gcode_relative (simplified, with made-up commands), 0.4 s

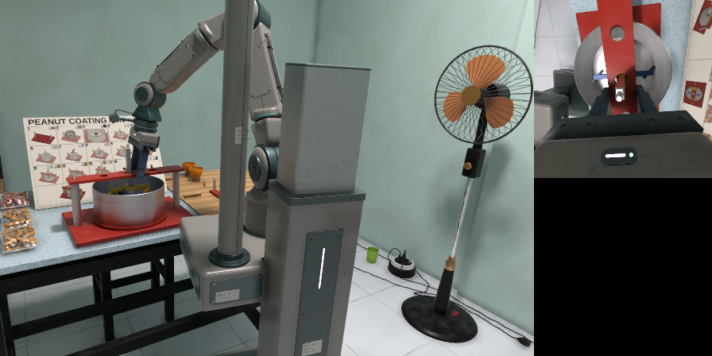R 357 315 155, -5 19 -98, 97 25 0, 48. Base. Camera -785 360 489, 89 -36 -29, -35 -93 7

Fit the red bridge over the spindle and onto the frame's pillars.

G91 G1 X0.0 Y0.5 Z-2.7 A0.0 B0.0 C0.0 S60.7
